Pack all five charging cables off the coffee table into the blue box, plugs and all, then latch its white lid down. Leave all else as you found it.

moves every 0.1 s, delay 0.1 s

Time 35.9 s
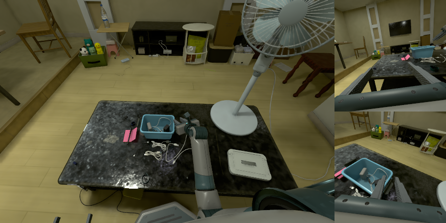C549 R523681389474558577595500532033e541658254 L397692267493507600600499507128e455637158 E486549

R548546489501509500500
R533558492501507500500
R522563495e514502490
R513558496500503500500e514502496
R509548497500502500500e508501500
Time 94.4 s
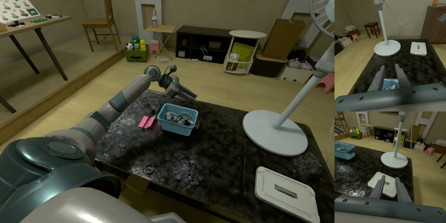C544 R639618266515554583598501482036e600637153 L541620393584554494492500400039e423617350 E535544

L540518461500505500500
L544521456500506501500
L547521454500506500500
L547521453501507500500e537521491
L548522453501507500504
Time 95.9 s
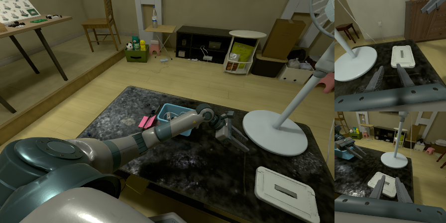C544 R639619266515554583598501482036e599637154 L598647338578556473467500406047e468637335 E535544

L547521454500506501500
L547521454500506500500
L547521454500506500500e545503476
L546522454501506500500e546501474
L546522454501506500500e546499474
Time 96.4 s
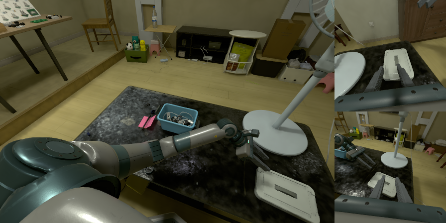C544 R639619267515554583598501482036e599637154 L618657319575557466458500409047e486638326 E535544

L545521455501506500500e545496475
L539519461500505500500e541494477
L532514468500504501500e534494481
L520508480e522495488
hold
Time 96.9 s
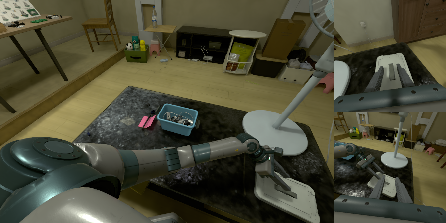C544 R638619267515554583598501482036e599637154 L633664304572557460452500412047e501636318 E535544

hold
hold
hold
L503507498
L507515496500500499500
L510523494
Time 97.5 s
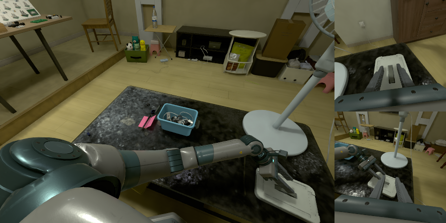C544 R638618267515554583598501482036e599637154 L634666303572558461452500412047e503636317 E535544

L511525494
L508523496
L506519497
L503516498
L501514499
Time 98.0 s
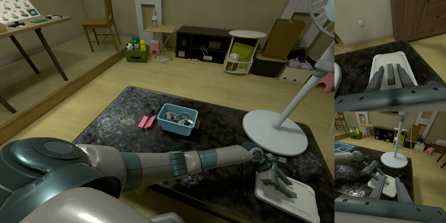C544 R638618267515554583598501482036e599637154 L638675301572557460452500412047e506635313 E535544

hold
hold
L499501500
L499501500501500500460
L499501500501500500460
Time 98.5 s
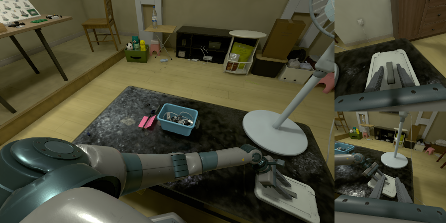C544 R639618267515554583598501482036e599637154 L639678301572557460452500412044e506636312 E535544

L499501500500500500471
hold
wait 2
L499489500
L498475501
L496460503
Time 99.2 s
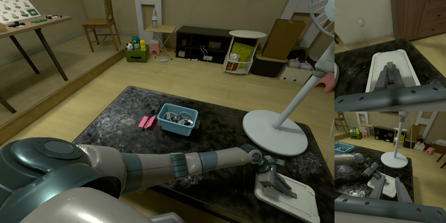C544 R638619267515554583598501482036e599637154 L638676301572557461452500412017e506636313 E535544

L492450506e495495514
L486444511500500500500
L481439515500499500500
L476437520
L472439523
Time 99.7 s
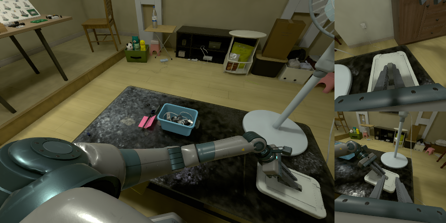C544 R638618267515554583598501482036e599637154 L633654306572557462453500412017e502633321 E535544

L466445528500499500500
L460453532e474493529
L454465537500499500500e467496527
L449476541499499499500e460499525
L447486544e455500524
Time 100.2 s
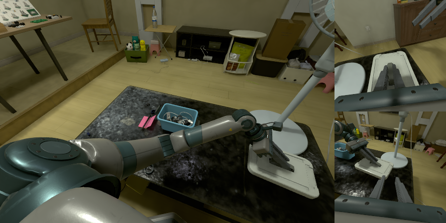C544 R638618267515554583598501482036e599637154 L617636319573558463455501411017e490631333 E535544

L445493545499499500500
L445498545500499500500
L445499546500498500500
L445499546
L445499546500498500500e452496514
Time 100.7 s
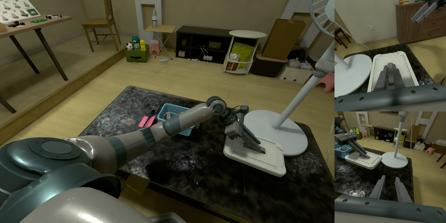C544 R639618266515554583598501482036e599637154 L595635338574557465457500410017e470630342 E535544

L445499545e453495512
L445499545500498500500e454494510
L445499545e455491510
L445499545500498500500e456490509
L445499545e458489508
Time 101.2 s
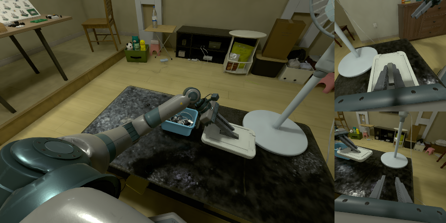C544 R639619266515554583598501482036e599637153 L573635357575557467459500409017e451628346 E535544

L446499545500498500500
L446499545
L446499545500498500500
L445499545
L446499545500498500500
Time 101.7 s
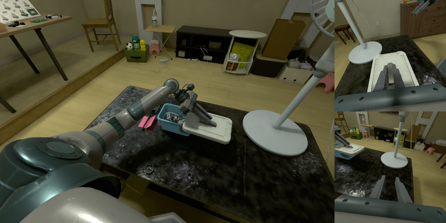C544 R639619266515554583598501482036e599637153 L551635375576557468461500408017e435622349 E535544

L449501543500498500500e474487504
L452502539e479489503
L457504535
L460506532501499500500
L463507530500498500500
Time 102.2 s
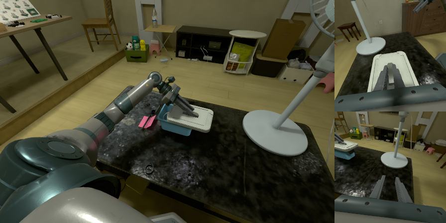C544 R639618266515554583598501482036e600637153 L532636392577557470463500407017e425617351 E535544

L464508529
L467507527
L471507524501499501500
L480505516
hold
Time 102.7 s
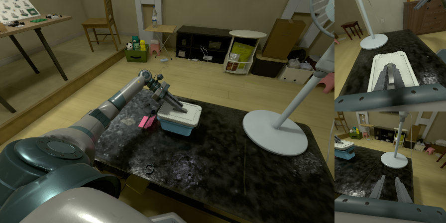C544 R639618266515554583598501482036e600637153 L519639402577557471465500406017e421614352 E535544

hold
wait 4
L501498499
hold
hold
hold
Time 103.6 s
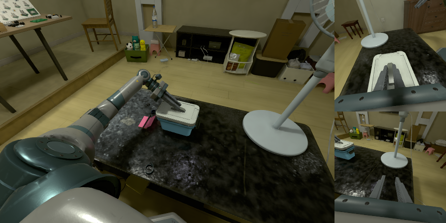C544 R639618266515554583598501482036e600637153 L519640403577557472465501406017e421613352 E535544

hold
L500507499
L501516499
L501520499
L501518499
L500514499500499500500
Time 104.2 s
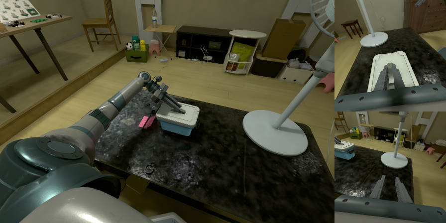C544 R639618266515555583598501482036e600637153 L519644403577557471465501406017e422615351 E535544

L499513499
L499512499
L499512500
hold
L500505499500500500522
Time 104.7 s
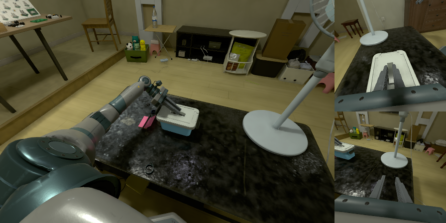C544 R639618266515554583598501482036e600637153 L519650403577557472465500406017e423617350 E535544

L500501499
hold
hold
hold
hold
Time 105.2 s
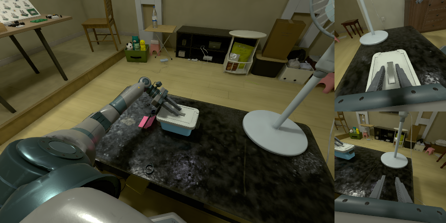C544 R639618267515554583598501482036e600637154 L519650403577557472465500406039e423617350 E535544

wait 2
R492503512501498500497e495513522 L496490501
R483507525501495500500e490525542 L492478502
R472511542501491500496e485534564 L487464505
R466513552502489500492e483532569 L483459506500499500495e488485506
R461515558502488501500e485526564 L476464508500495499500e481489500
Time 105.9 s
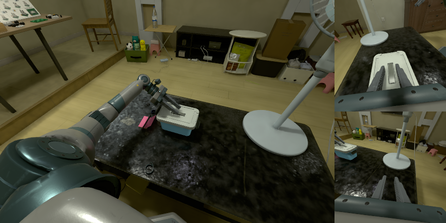C544 R633621275509554584599501488025e596646170 L517644404577557472466500406039e420613351 E535544

R460516559502488501496e488518554 L471474509500490498490
R460516559502487500500 L466487510500485497500
R460516559502487500495 L463496511500482495491
R460516560502487500500 L462502511500479495500
R460517560502488501496 L461505512500478494493
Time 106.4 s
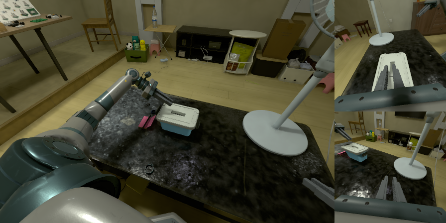C544 R618628300494551586600502506016e592652190 L504636408583554486482501402015e405613344 E535544

R460517559502488501500 L461508512500478494500
R460517558503488501497 L460511512500478494500
R460517558503488500500 L460517512500478495500e472514460
R461516559503488500500 L460521512501478495494e478517459
R461517559502487500500 L460527512501478495500e484521458
